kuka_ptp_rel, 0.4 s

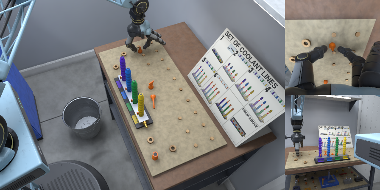R joints -47 63 -37 81 44 48 10, 784 328 49, 5 0 -100, 97 -23 5, 31, tips 0 -28 176, 30 123 159, 0 26 178, -30 125 157. Torso joints 582. Base. Camera 298 -450 957, 30 47 -83, 84 -54 0

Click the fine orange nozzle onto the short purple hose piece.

PTP_REL {A1 0.28, A2 0.65, A3 0.45, A4 -0.28, A5 0.16, A6 -0.52, A7 -0.03}
GRIP(29.9)
SET_thumb({thumb_x 0.0, thumb_y 1.1, thumb_z 0.1})
SET_middle({middle_x 0.0, middle_y -1.1, middle_z 0.0})
